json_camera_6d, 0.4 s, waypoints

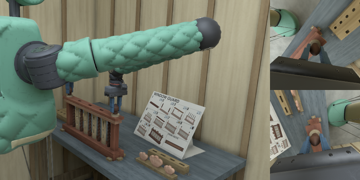R -98 97 1377, -5 97 22, -74 11 -67, 31. L -404 6 1702, -4 97 22, 33 -20 92, 31. Base. Camera 666, 5 -97 -22
{"right": {"position": [-0.098, 0.097, 1.377], "rotation": [0.673, 0.195, -0.714, -0.738, 0.112, -0.665], "gripper": 0.031}, "left": {"position": [-0.404, 0.006, 1.702], "rotation": [-0.943, -0.114, 0.312, 0.329, -0.196, 0.924], "gripper": 0.031}, "base": [0.000, 0.000, 0.000]}

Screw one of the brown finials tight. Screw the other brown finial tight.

{"right": {"position": [-0.098, 0.097, 1.377], "rotation": [-0.130, 0.212, -0.969, -0.990, -0.079, 0.116], "gripper": 0.022}, "left": {"position": [-0.404, 0.006, 1.702], "rotation": [-0.367, -0.223, 0.903, 0.929, -0.037, 0.368], "gripper": 0.021}, "base": [0.000, 0.000, -0.001]}
